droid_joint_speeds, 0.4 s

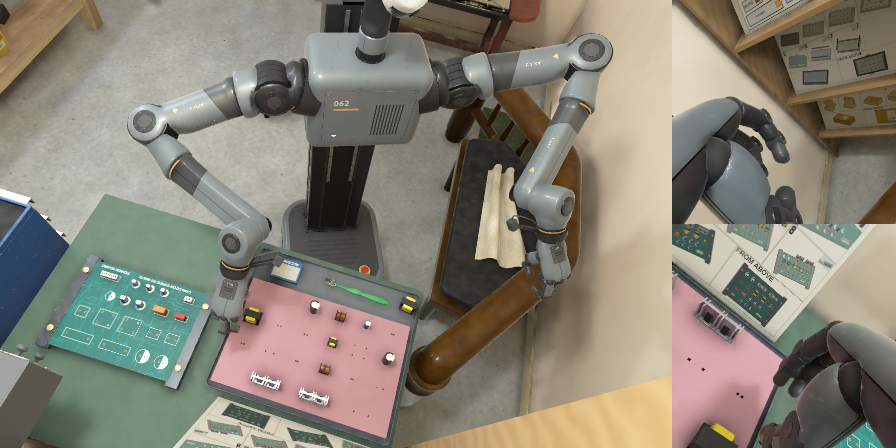R joints 8 78 -28 129 31 -71 77, 515 -333 113, 0 -2 -100, 93 -37 1, 36, tips 17 20 124, 26 73 125, 6 73 124, -13 40 67. L joints -8 112 -10 130 53 -45 77, 511 378 184, 1 0 -100, -97 -26 -1, 11, tips 17 -28 107, 26 -65 109, 6 -44 75, -13 -40 66. Torso joints 655. Base. Camera 863 -225 1164, -48 13 -87, 11 99 8

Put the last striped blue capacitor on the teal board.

[0.59, -0.66, -0.52, -0.06, -0.31, -0.62, 0.16, 0.62, 0.000, 0.000, 0.000, 0.000, 0.000, 0.000, 0.000, 0.000, 0.000, 0.000, 0.000, 0.000, 0.00, 0.01, 0.00, 0.00, 0.00, 0.01, 0.01, 0.89, 0.000, 0.000, 0.000, 0.000, 0.000, 0.000, 0.000, 0.000, 0.000, 0.000, 0.000, 0.000, 0.000, 0.000, 0.000, 0.000]
